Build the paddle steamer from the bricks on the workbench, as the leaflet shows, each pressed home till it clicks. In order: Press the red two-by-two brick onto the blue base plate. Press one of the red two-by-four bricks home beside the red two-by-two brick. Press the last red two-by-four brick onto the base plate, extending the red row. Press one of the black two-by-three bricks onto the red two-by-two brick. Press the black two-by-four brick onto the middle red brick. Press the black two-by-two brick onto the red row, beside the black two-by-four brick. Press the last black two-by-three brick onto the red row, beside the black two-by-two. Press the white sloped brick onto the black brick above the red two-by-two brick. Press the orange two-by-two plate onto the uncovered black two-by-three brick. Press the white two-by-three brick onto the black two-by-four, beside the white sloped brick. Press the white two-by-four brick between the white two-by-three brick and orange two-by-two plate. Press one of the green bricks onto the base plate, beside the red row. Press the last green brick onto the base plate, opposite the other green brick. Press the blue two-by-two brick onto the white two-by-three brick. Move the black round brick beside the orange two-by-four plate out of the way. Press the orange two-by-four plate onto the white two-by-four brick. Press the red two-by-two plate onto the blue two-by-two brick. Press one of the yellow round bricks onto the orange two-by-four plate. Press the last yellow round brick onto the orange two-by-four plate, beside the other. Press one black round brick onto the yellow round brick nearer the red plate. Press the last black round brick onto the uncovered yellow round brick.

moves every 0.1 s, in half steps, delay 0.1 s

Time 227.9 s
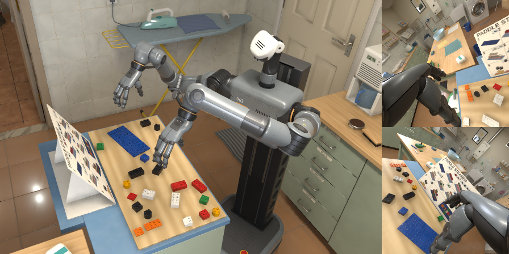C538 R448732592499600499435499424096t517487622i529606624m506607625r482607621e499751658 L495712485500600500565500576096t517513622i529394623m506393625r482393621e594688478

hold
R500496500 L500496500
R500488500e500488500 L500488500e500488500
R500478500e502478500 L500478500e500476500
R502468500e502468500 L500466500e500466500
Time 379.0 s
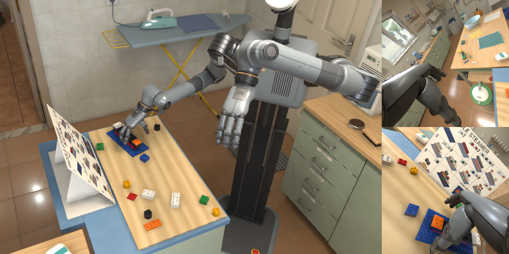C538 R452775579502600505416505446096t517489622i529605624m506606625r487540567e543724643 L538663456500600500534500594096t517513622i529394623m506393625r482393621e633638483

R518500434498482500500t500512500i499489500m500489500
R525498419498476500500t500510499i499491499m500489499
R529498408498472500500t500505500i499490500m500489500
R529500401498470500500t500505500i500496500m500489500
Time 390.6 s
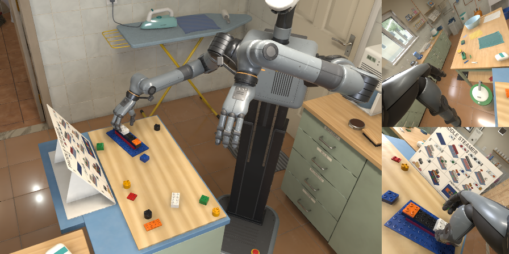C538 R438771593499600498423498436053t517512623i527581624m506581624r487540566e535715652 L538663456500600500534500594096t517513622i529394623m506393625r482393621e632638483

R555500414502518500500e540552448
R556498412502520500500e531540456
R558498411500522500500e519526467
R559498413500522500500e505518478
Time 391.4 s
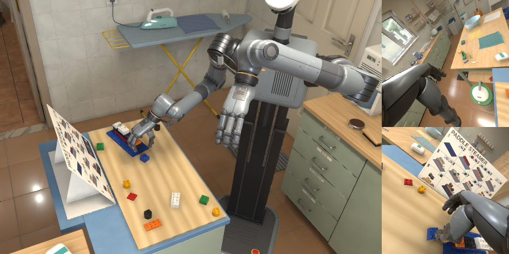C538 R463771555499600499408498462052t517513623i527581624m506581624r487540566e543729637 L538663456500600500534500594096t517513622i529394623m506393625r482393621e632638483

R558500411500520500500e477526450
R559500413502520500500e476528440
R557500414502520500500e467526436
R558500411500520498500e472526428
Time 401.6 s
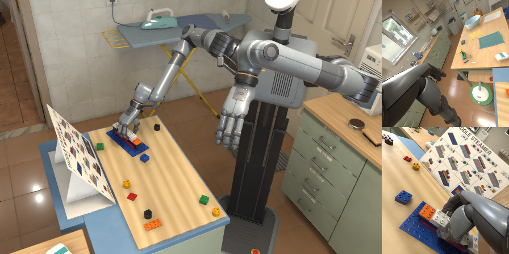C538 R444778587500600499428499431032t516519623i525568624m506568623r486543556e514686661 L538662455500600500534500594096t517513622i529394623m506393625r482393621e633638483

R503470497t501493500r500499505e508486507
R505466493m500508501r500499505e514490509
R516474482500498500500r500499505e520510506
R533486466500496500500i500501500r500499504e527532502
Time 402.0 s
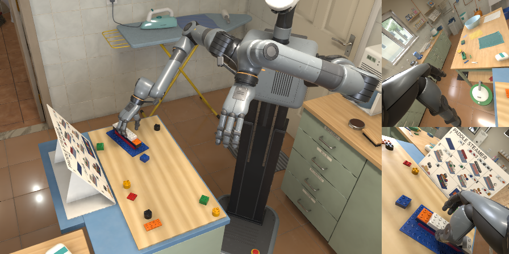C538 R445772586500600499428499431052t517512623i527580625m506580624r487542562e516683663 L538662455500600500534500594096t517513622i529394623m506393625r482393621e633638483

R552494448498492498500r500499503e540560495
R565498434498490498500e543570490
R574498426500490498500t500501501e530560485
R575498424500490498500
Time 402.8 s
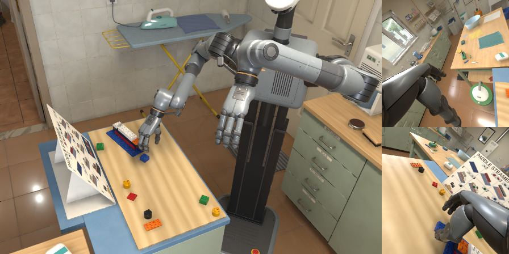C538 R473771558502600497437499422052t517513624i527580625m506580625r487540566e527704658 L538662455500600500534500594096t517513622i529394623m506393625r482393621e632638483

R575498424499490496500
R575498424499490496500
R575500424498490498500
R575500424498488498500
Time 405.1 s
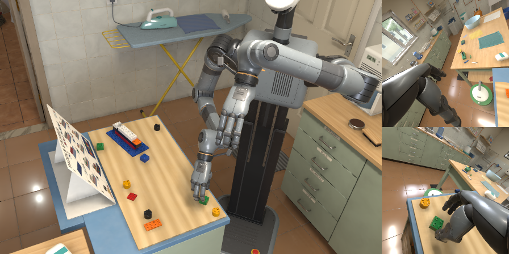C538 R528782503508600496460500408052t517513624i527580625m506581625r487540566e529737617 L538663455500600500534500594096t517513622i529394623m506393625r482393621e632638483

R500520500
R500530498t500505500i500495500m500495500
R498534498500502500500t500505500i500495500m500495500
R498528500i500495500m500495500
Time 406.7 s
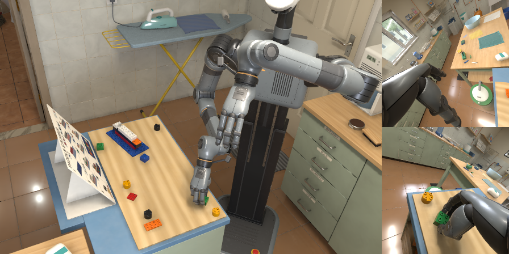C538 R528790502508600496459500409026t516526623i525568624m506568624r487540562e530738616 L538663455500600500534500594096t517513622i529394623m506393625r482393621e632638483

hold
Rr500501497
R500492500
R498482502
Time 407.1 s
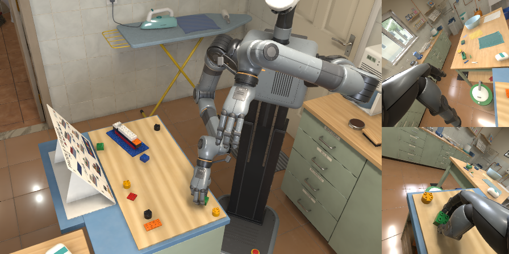C538 R528790502508600496459500409026t516526623i525567624m506568625r487541559e530738616 L538663455500600500534500594096t517513622i529394623m506393625r482393621e632638483

R492464510500506500500r500501499
R482446522500512500500
R470434539500522500500
R457430555500530500500
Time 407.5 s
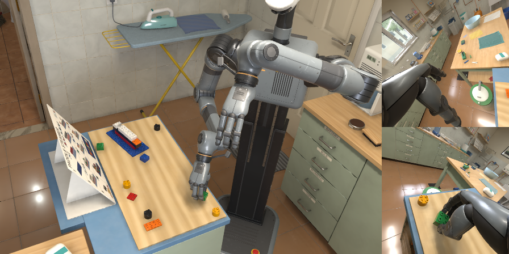C538 R526783505508600495455499411026t516526623i525567624m506568625r487542557e531737619 L538663455500600500534500594096t517513622i529394623m506393625r482393621e633638483

R451440564500536500500
R449456567500538500500e528480545
R449476567500538500500
R447492567502538500500
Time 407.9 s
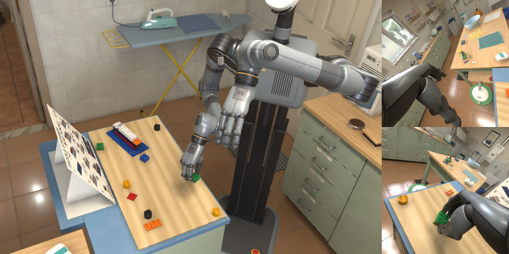C538 R516770517507600493435499424026t516526623i525567624m506568625r487542557e536734628 L538663456500600500534500594096t517513622i529394623m506393625r482393621e633638483

R447500567502540500500
R447500565500540502500
R449500567500538502500
R449500567500538500500
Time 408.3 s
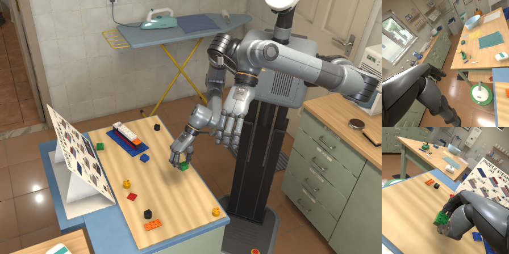C538 R505769532505600491416499446026t516526623i525567624m506568625r487542557e545729637 L538663455500600500534500594096t517513622i529394623m506393625r482393621e633638483

R449502567500538500500e520482524
R449502567500538502500e496478528
R449502565500538502500e501482522
R447500565500538500500e513486513
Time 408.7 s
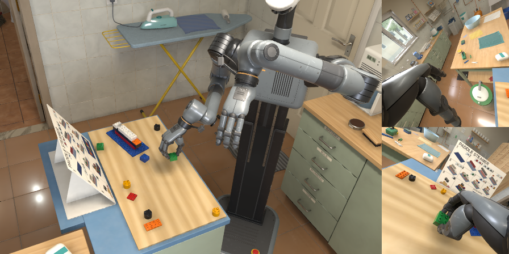C538 R494769546502599490404499472026t516526623i525567624m506568625r487542557e549725642 L538663455500600500534500594096t517513622i529394623m506393625r482393621e633638483

R449500567502538500500e510490510
R451500566502538500500e497488513
R449502567500538502500e500492510
R449502565500538502500e507498503
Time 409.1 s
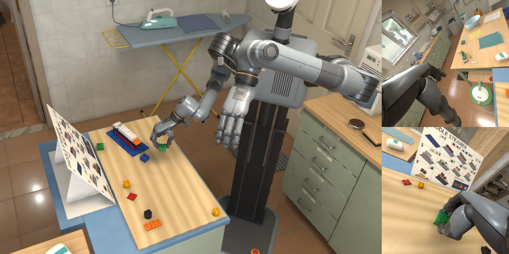C538 R482769561499599490400499500026t516526623i525567624m506568625r487542557e550722645 L538663455500600500534500594096t517513622i529394623m506393625r482393621e633638483

R449500565500538500500e498498502
R449500567502538500500e487496507
R449500567502536502500e488500501
R449500565502536502500e496508493
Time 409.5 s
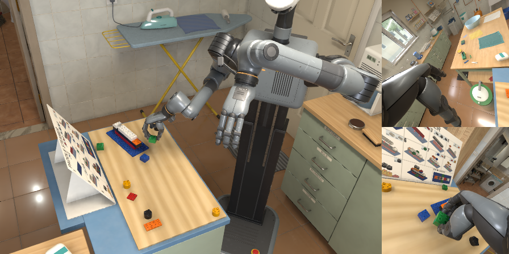C538 R471769575496599490404499528026t516526623i525567624m506568625r487542557e550721647 L538663455500600500534500594096t517513622i529394623m506393625r482393621e633638483

R449500565500538502500e497514484
R449502565500538502500e492516483
R451514564502538500500e484516485
R452528562502536500500e475510489
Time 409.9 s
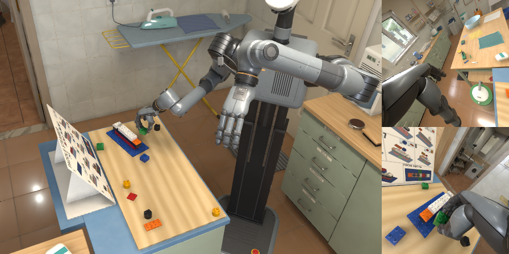C538 R460769589493599492416498554026t516526623i525567624m506568625r487542557e549723644 L538663455500600500534500594096t517513622i529394623m506393625r482393621e633638483

R458542552500530502500e479510488
R466552540500524502500e486514485
R479550527502516502500t505531489i499483495m500484493r500501499
R489540515502508502500
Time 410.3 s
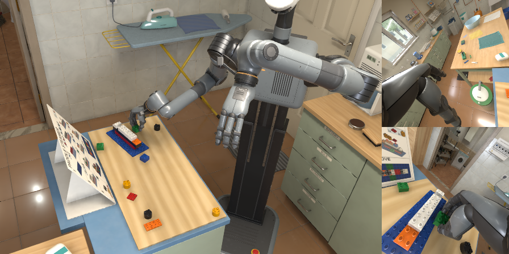C538 R450778601491599493430498572026t516526623i525567624m506568625r487542557e545726641 L538663456500600500534500594096t517513622i529394623m506393625r482393621e633638483

R495528507500504500500
R500518502
hold
hold
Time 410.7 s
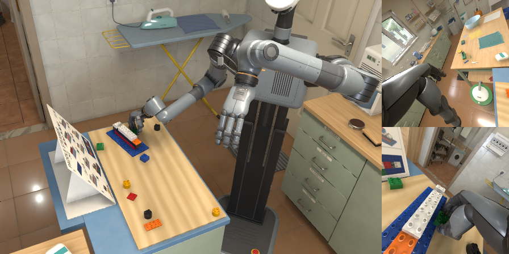C538 R449785603491599494433498575026t517525623i525567625m506567624r486543556e544727639 L538663455500600500534500594096t517513622i529394623m506393625r482393621e633638483

R500500500
hold
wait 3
R495500497500498502500
R493502495
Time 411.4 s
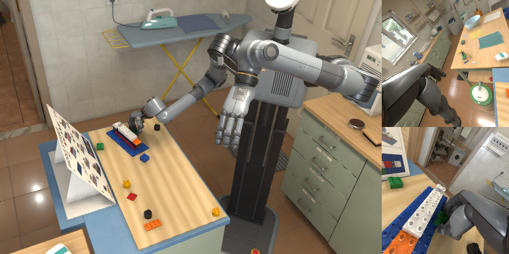C538 R449785603491599494433498574026t517525623i525567625m506567624r486543556e544727639 L538663455500600500534500594096t517513622i529394623m506393625r482393621e633638483

R488506492500496502500
R486508491
R490506492500496500500
R493504495
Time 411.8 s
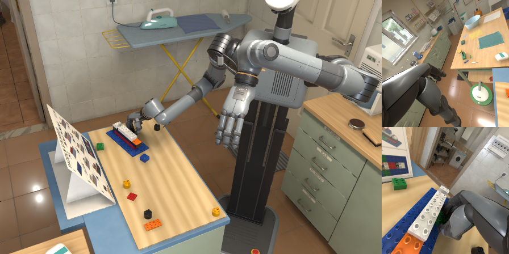C538 R446786601489599494431497573026t517525623i525567625m506567624r486543556e542728638 L538663455500600500534500594096t517513622i529394623m506393625r482393621e633638483

R498504498500498502500
hold
R500504500
R498506502
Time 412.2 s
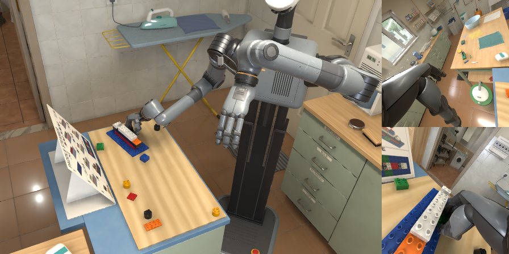C538 R446787601489599494430496572026t517525623i525567625m506567624r486543556e542728638 L538663455500600500534500594096t517513622i529394623m506393625r482393621e633638483

R500506500
R500508500
R500512500
R500516500
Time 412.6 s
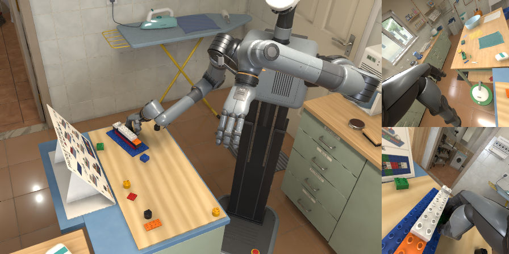C538 R446787601488599494430496572025t517525623i525567625m506567624r486543556e542728638 L538663455500600500534500594096t517513622i529394623m506393625r482393621e633638483

R500520500500500498500
R498520500
R498524500
R500528500t503532488i499484495m500485494
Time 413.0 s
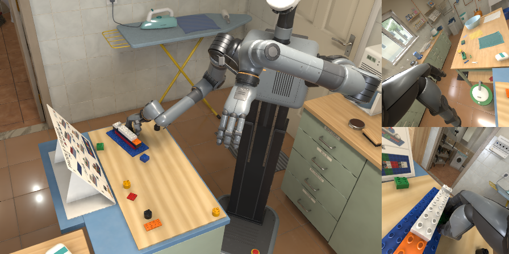C538 R446788601488599494430496572025t517525623i525567625m506567624r486543556e542728638 L539662455500600500534500594096t517513622i529394623m506393625r482393621e633638483

Re496500501
hold
hold
hold
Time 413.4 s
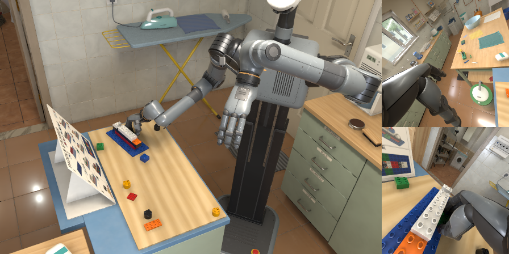C538 R446788601488599494430496572025t517526623i525568625m506567624r486543556e541728638 L539662455500600500534500594096t517513622i529394623m506393625r482393621e633638483

R498522500t502524492i499488496m500488496
R498516500t501508498i500496499m500496499
R500510500t500499500i500501500m500501500
R500504500t500499500
R500502500t500499500i500502500m500502500
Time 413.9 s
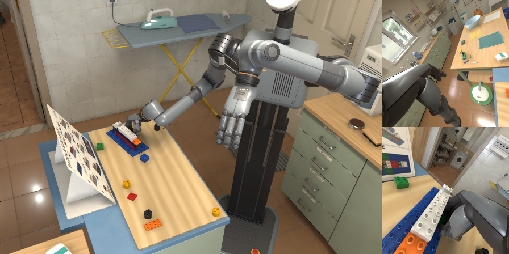C538 R445788601489599494430497572028t517524623i525568624m506568624r486543556e541728638 L538663455500600500534500594096t517513622i529394623m506393625r482393621e633638483

R500498500t500498500i500502500m500502500
R500490500t500494500i501506500m500506500r500499502
R500480502t500488500i501510500m500511500r500499505
R500462502t500490500i501509500r500499505
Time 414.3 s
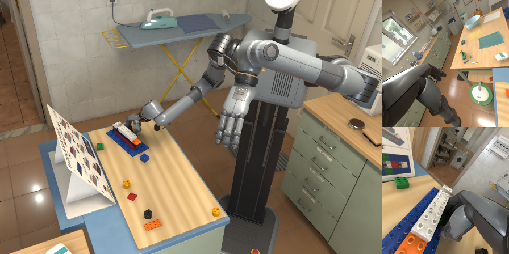C538 R445787601489599494430497572034t517521623i526572625m506571624r486543557e541728638 L538663455500600500534500594096t517513622i529394623m506393625r482393621e633638483

R500446500t500494500r500499505
R493432495500504500500r500499505e485496505
R481428490500510500500i500501500r500499504e468502495
R460440476500518498500r500499503
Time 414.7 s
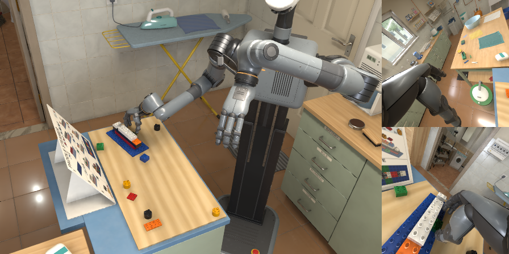C538 R445777601489599494431497573052t517512623i527580625m506581624r487541563e540727640 L538663455500600500534500594096t517513622i529394623m506393625r482393621e633638483

R441458464502526498500t500501500
R427478457502534498500
R422494454501538496500r500500501
R420510452499538496500e405508404
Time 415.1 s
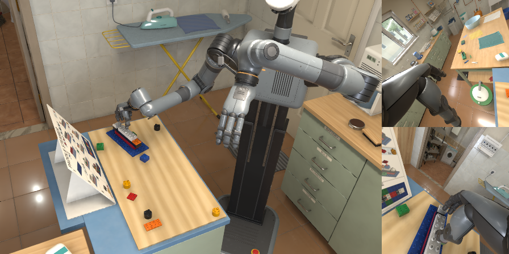C538 R434767594489599496446498584052t517512623i527581625m506581624r487540566e525732628 L538662456500600500534500594096t517513622i529394623m506393625r482393621e633638483

R422522452500538498500e411496405
R431538458500534500500
R441550466500528500500
R457552475500520500500
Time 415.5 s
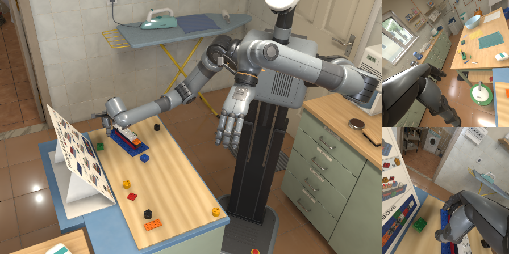C538 R417772584491600498471500596052t517513623i527581625m506581624r487540567e507732607 L538663455500600500534500594096t517513622i529394623m506393625r482393621e633638483

R472544484500512502500
R486530493500506502500
R498518498
hold
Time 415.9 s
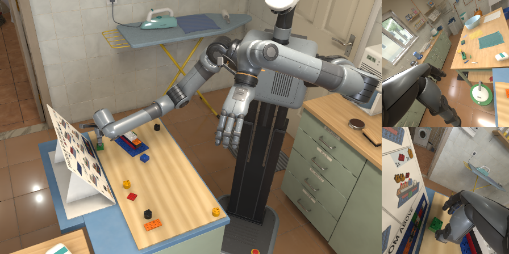C538 R410781580492600499482499598052t517513623i527581625m506581624r487540567e500729596 L538663455500600500534500594096t517513622i529394623m506393625r482393621e633638483

hold
R500500500
hold
hold
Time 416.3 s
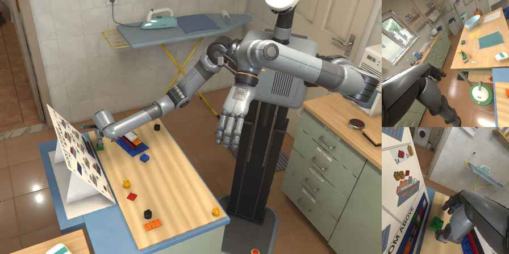C538 R410782581491600499482499598052t517513623i527581625m506581624r487540567e500730596 L538663455500600500534500594096t517513622i529394623m506393625r482393621e632638483

R500500500
R500500500
Re507504484
Re512508473
hold
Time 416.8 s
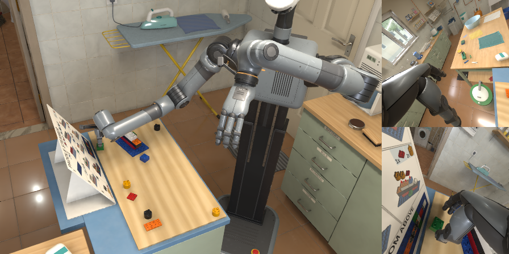C538 R410782581491600499482500598052t517513623i527581625m506581624r487540567e501730595 L538662456500600500534500594096t517513622i529394623m506393625r482393621e632638483

hold
hold
hold
R500508500t500503500i500497500m500498500
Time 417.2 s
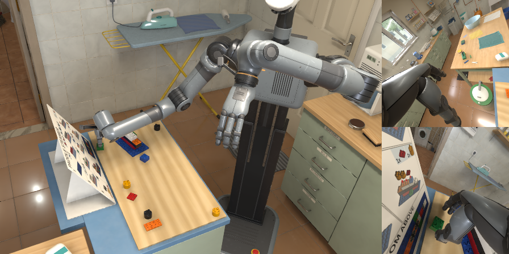C538 R410782580491600499482499598052t517513623i527581625m506581624r487540567e502731593 L538663455500600500534500594096t517513622i529394623m506393625r482393621e633638483

R502518500t500505500i500495500m500495500
R502526498
R500532498t500505500i500495500m500495500
R500526498i500495500m500496500
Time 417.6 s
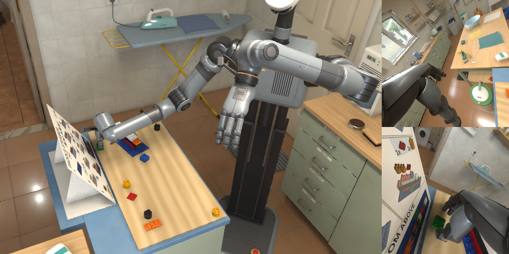C538 R411786580491600499482499598044t517516623i526577625m506577624r487540567e502731592 L538663455500600500534500594096t517513622i529394623m506393625r482393621e633638483

R500516500t500503500i500495500m500496500
Rt500503500i500496500m500496500
Rt500503500i500496500m500496500
Rt500503500i500496500m500496500
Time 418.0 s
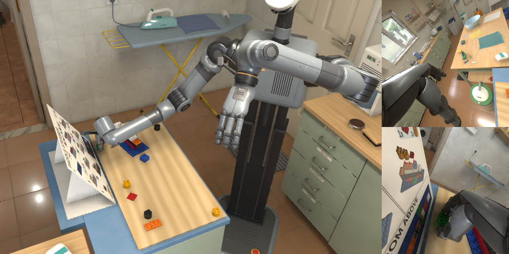C538 R410790580491600499482499598035t517520623i526571625m506572624r487540567e502730591 L538663455500600500534500594096t517513622i529394623m506393625r482393621e633638483

Rt500503500i500496500m500496500
Rt500504500i500495500m500496500
Rt500499500i500501500m500499500
Rt501511498i500495499m500496499r500500499
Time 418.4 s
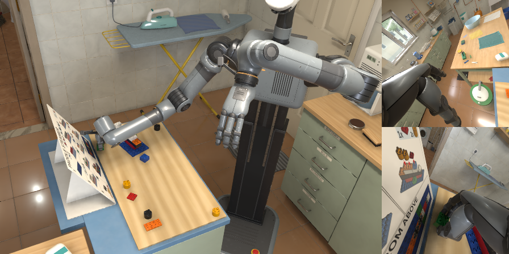C538 R410790580491600499482499598029t517522623i525567625m506568625r487540567e502730591 L538663455500600500534500594096t517513622i529394623m506393625r482393621e633638483

Rt502523494i499489497m500491496r500500497
Rt503532489i499484495m500486494
Rt503530490r500500497
Rt503531489i499483494m500485494r500500497
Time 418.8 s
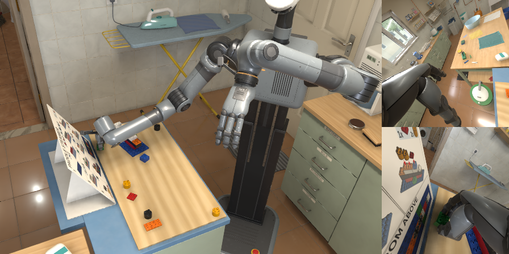C538 R410790580491600499482499598026t517525623i525567625m506567624r487540564e502730591 L538663455500600500534500594096t517513622i529394623m506393625r482393621e633638483

Rr500500497
Rr500500497
R500492500i499483495r500500497
R502480500500498500500
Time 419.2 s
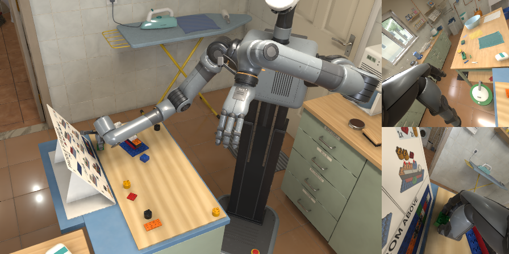C538 R410789580491600499482499598026t516525623i525566624m506567624r487540560e502730591 L538663455500600500534500594096t517513622i529394623m506393625r482393621e633638483

R502464502500492500500r500501497
R504454501500484500500
R504458501500474500500
R507472503500468500500t505531489r500501499
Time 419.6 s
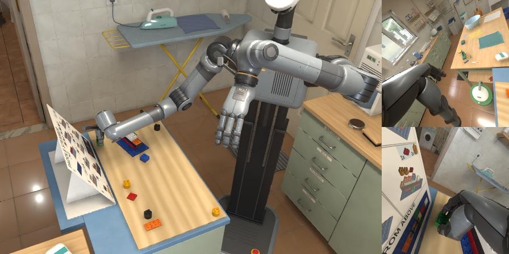C538 R411783580491600498476499597026t516525623i525566625m506567624r487541558e503731595 L538663455500600500534500594096t517513622i529394623m506393625r482393621e633638483

R509486502500464500500
R509496502500462500500
R507500503500460500500
R507500503500460500500
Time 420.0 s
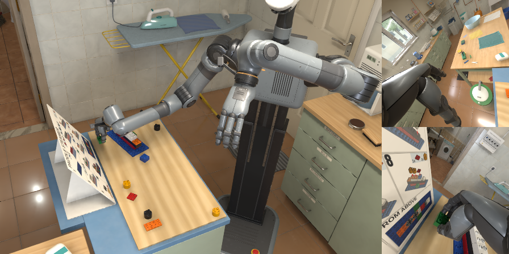C538 R412779581492600496449499586026t517525623i525567625m506567624r487542557e508733604 L538663455500600500534500594096t517513622i529394623m506393625r482393621e633638483

R507500503498462498500
R507500503498462498500
R507502503498462500500
R507502503500462500500
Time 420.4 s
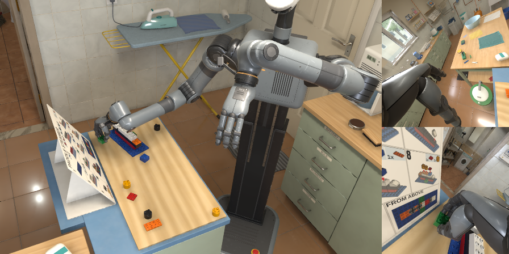C538 R414779581494600494426499567026t517525623i525567625m506567624r487542557e513733613 L538663455500600500534500594096t517513622i529394623m506393625r482393621e633638483

R507500505500462500500
R507500503498462500500e513484548
R507500503498462500500
R507498503498462500500
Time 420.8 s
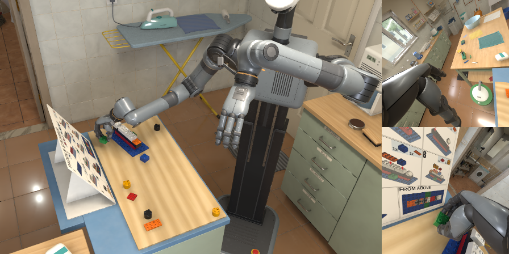C538 R415779581495600492411499546026t517525623i525567625m506567624r487542557e516731623 L538663455500600500534500594096t517513622i529394623m506393625r482393621e633638483

R507500503500462500500
R507500503500462500500
R507500503498462500500
R507500503498462500500
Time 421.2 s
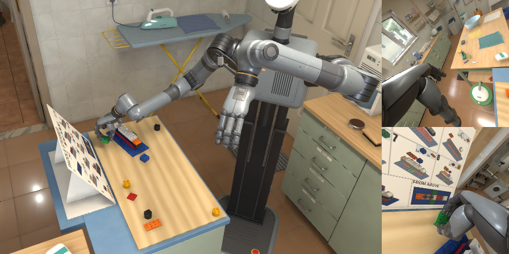C538 R417779582498600492401499516026t517525623i525567625m506567624r487542557e518727631 L538663455500600500534500594096t517513622i529394623m506393625r482393621e633638483

R507500505500462500500
R507500503500462500500
R507500503498462498500
R507500503498462498500e480456539
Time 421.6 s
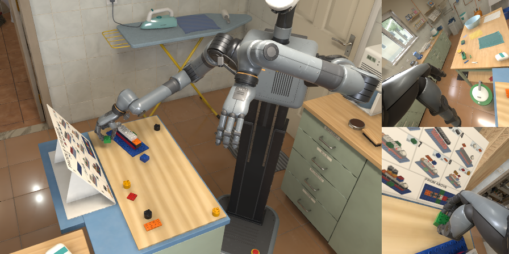C538 R418779582500600491401499487026t517525623i525567625m506567624r487542557e517721639 L538663455500600500534500594096t517513622i529394623m506393625r482393621e633638483

R505500505498462500500
R507500505500462500500
R507500503500462498500
R507500503500460498500
